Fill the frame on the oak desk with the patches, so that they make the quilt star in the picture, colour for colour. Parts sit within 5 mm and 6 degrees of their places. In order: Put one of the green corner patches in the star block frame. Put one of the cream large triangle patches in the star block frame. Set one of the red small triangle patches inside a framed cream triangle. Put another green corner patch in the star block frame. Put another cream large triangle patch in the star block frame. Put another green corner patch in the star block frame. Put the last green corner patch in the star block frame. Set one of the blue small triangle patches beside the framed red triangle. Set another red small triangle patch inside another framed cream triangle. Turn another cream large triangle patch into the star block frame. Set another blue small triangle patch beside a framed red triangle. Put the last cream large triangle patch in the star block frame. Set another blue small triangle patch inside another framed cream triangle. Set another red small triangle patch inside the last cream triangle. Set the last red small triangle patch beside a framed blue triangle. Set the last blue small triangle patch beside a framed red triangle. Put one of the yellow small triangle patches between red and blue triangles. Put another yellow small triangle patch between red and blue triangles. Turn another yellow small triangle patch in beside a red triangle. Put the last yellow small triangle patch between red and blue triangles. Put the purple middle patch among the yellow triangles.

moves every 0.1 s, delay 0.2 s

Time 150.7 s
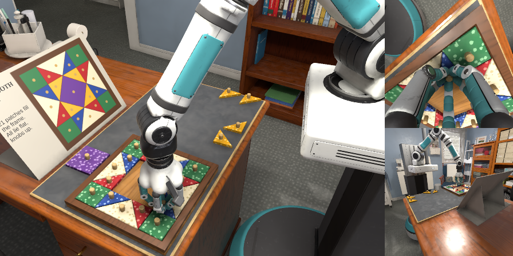C539 R487658378500600500412500548012t500488647i513496647m509512648r491512647l487496647e544514399

Rt500495499i505498499m503503499r497503499l495498499
Rt500494500i506498500m503504500r497504500l495498500
Rt500495500i504498500m502503500
Rt500498500m500501500r500501500l499499501
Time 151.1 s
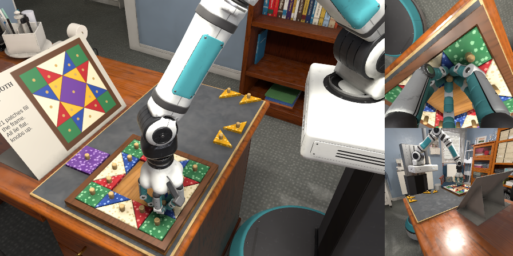C539 R487658378501600500412500548017t500485646i515496646m510514646r490513646l485495646e544514399

R501495500t500497500i503499501m501502500r499502500l497499501
R501489500t500497500r499502500
R505482507500498501500t500497500i503499500m502502500l497499500
R511477519500494500500m501501500
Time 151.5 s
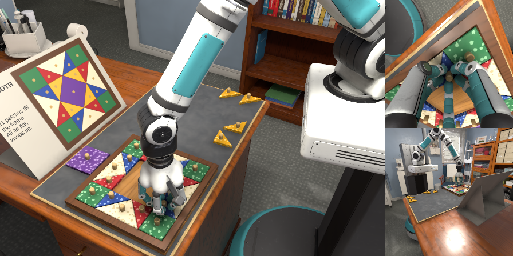C539 R487657378500600500412500548024t500480647i519494646m511516647r488516646l482494647e544513400

R518480532500491500500
R524490542500490500500
R526497546500489500500
R526499547500489500500
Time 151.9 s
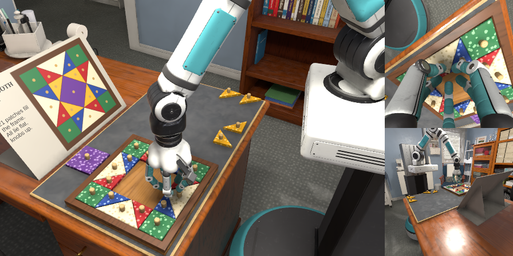C539 R494649391500600500407500537028t500478647i521493646m513518647r487518647l479493646e552504407

R527499547500489500500
R528499547501489500500
R527499547501489500500
R527499547501489499500
